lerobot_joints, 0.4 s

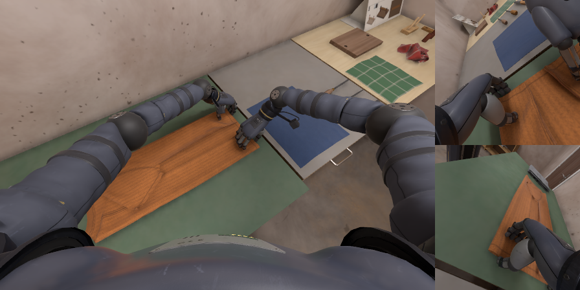R joints 67 30 -100 65 121 -65 -102, 498 -138 843, 0 0 -100, -53 85 0, 51, tips 15 14 125, 21 80 125, 4 80 125, -13 80 122, -27 82 109. L joints 60 2 -76 38 82 -40 -33, 649 -40 842, 0 0 -100, -54 84 0, 50, tips 15 -14 124, 21 -79 126, 4 -79 125, -13 -79 121, -28 -82 109. Torso joints 798. Base. Head 0 60. Camera 116 0 1492, 50 0 -87, 0 -100 0
{"right_j1.pos": 67.4, "right_j2.pos": 30.4, "right_j3.pos": -99.7, "right_j4.pos": 65.2, "right_j5.pos": 121.4, "right_j6.pos": -64.9, "right_j7.pos": -102.2, "right_grip.pos": 53, "right_thumb_x.pos": 15.2, "right_thumb_y.pos": 14.1, "right_thumb_z.pos": 124.7, "right_index_x.pos": 21.1, "right_index_y.pos": 79.7, "right_index_z.pos": 125.2, "right_middle_x.pos": 4.2, "right_middle_y.pos": 80.0, "right_middle_z.pos": 125.0, "right_ring_x.pos": -12.9, "right_ring_y.pos": 80.0, "right_ring_z.pos": 121.9, "right_little_x.pos": -27.3, "right_little_y.pos": 82.1, "right_little_z.pos": 109.2, "left_j1.pos": 59.6, "left_j2.pos": 1.8, "left_j3.pos": -76.4, "left_j4.pos": 37.5, "left_j5.pos": 81.6, "left_j6.pos": -39.9, "left_j7.pos": -33.0, "left_grip.pos": 52, "left_thumb_x.pos": 14.7, "left_thumb_y.pos": -13.7, "left_thumb_z.pos": 124.5, "left_index_x.pos": 21.3, "left_index_y.pos": -78.9, "left_index_z.pos": 125.8, "left_middle_x.pos": 4.0, "left_middle_y.pos": -79.3, "left_middle_z.pos": 125.3, "left_ring_x.pos": -12.7, "left_ring_y.pos": -79.4, "left_ring_z.pos": 121.4, "left_little_x.pos": -27.9, "left_little_y.pos": -81.8, "left_little_z.pos": 109.2, "t1.pos": 797.6, "forward.pos": 0.0, "left.pos": 0.0, "turn_left.pos": 0.0, "pan.pos": -0.1, "tilt.pos": 60.2}

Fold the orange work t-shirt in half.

{"right_j1.pos": 67.2, "right_j2.pos": 30.1, "right_j3.pos": -99.8, "right_j4.pos": 64.9, "right_j5.pos": 121.1, "right_j6.pos": -64.6, "right_j7.pos": -102.2, "right_grip.pos": 42, "right_thumb_x.pos": 15.2, "right_thumb_y.pos": 20.1, "right_thumb_z.pos": 123.7, "right_index_x.pos": 21.1, "right_index_y.pos": 74.7, "right_index_z.pos": 125.2, "right_middle_x.pos": 4.2, "right_middle_y.pos": 74.9, "right_middle_z.pos": 125.0, "right_ring_x.pos": -12.9, "right_ring_y.pos": 75.0, "right_ring_z.pos": 121.9, "right_little_x.pos": -27.3, "right_little_y.pos": 77.1, "right_little_z.pos": 109.2, "left_j1.pos": 59.4, "left_j2.pos": 1.9, "left_j3.pos": -76.3, "left_j4.pos": 37.4, "left_j5.pos": 81.6, "left_j6.pos": -39.7, "left_j7.pos": -33.3, "left_grip.pos": 41, "left_thumb_x.pos": 14.6, "left_thumb_y.pos": -19.9, "left_thumb_z.pos": 124.5, "left_index_x.pos": 21.3, "left_index_y.pos": -72.9, "left_index_z.pos": 125.8, "left_middle_x.pos": 4.0, "left_middle_y.pos": -74.3, "left_middle_z.pos": 125.3, "left_ring_x.pos": -12.7, "left_ring_y.pos": -74.4, "left_ring_z.pos": 121.4, "left_little_x.pos": -27.9, "left_little_y.pos": -76.8, "left_little_z.pos": 109.2, "t1.pos": 797.3, "forward.pos": 0.0, "left.pos": 0.0, "turn_left.pos": 0.0, "pan.pos": 0.0, "tilt.pos": 60.2}
